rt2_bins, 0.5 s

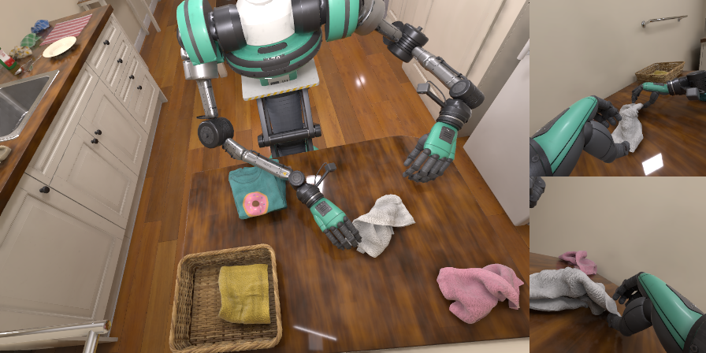R 599 133 811, 50 45 -74, 73 24 64, 26, tips 15 27 124, 21 68 126, 4 68 126, -13 67 122, -28 69 110. L 463 311 907, 12 -51 -85, -87 35 -34, 40, tips 15 -19 125, 21 -74 125, 4 -74 125, -13 -75 122, -28 -76 109. Base. Camera 853 16 1556, -56 -13 -82, 7 98 -20

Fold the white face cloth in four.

0 125 129 128 117 129 143 218 128 133 127 128 125 128 128 126 128 128 125 128 129 124 128 128 128 128 128 128 128 149 128 128 128 128 128 128 128 128 128 128 128 128 128 128 128 128 128 128
